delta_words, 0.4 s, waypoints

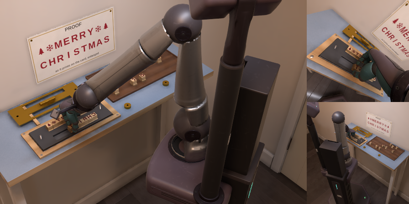R -258 981 985, -1 100 1, -64 -1 77, 13, tips 15 28 124, 15 67 126, 6 46 65, -10 41 58, -22 41 52. Base. Camera 1013, 1 66 75, 100 -2 0

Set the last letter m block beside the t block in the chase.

R up 4 near 1 close 1t500499500i500499500m500498509r500500505l501498507 B500500500
